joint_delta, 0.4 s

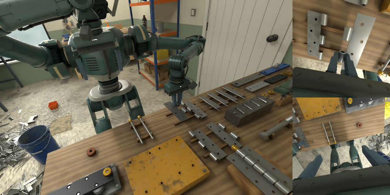R joints 124 23 -89 102 -56 97 -98, 350 -38 330, 0 0 -100, 0 -100 0, 110. L joints 72 65 -77 125 82 -92 60, 363 259 83, 0 1 -100, 1 -100 -1, 18. Torso joints 401. Base. Camera 820 -66 509, -77 28 -57, 41 91 -10

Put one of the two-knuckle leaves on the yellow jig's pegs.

R500500500501500500500500 L521315499383484464557482 B500500500
